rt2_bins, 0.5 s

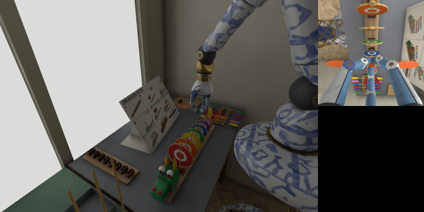R 403 -35 210, 0 5 -100, 87 -50 -3, 7, tips 0 -7 146, 6 3 146, -18 10 146. Base. Camera 186 618 592, 50 -73 -46, -84 -55 -4

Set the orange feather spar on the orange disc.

0 137 215 124 129 127 128 255 128 128 128 128 128 128 128 128 128 128 128 128
